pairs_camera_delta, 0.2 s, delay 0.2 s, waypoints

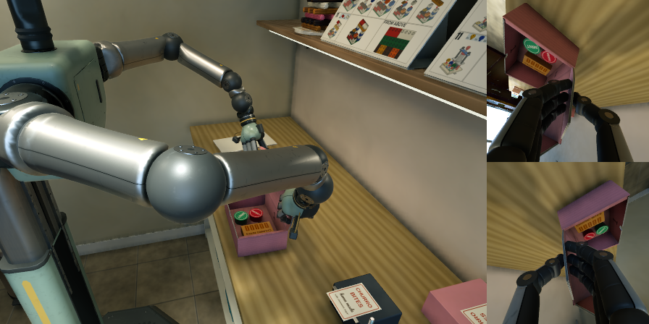R 136 144 867, -6 40 91, -97 -24 4, 0, tips 0 -10 145, 23 4 146, 0 6 146, -23 7 147. L 66 4 1112, 31 95 -5, 69 -19 70, 0, tips 0 11 145, 23 -3 146, 0 -6 146, -23 -8 147. Base. Camera 730, 0 -86 -50

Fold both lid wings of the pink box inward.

R: position x=-13 y=-2 z=+5 rotation rx=+0.8 ry=+10.9 rz=+7.1 thumb thumb_x=+0 thumb_y=+12 thumb_z=-5 index index_x=+0 index_y=-4 index_z=-2 middle middle_x=+0 middle_y=-3 middle_z=-1 ring ring_x=+0 ring_y=-9 ring_z=-3 | L: position x=-7 y=+6 z=-11 rotation rx=-1.6 ry=-10.7 rz=-7.5 thumb thumb_x=+0 thumb_y=-11 thumb_z=-5 index index_x=+0 index_y=+3 index_z=-2 middle middle_x=+0 middle_y=+4 middle_z=-2 ring ring_x=+0 ring_y=+9 ring_z=-4 | base forward=+0 left=+1 turn_left=+0.0
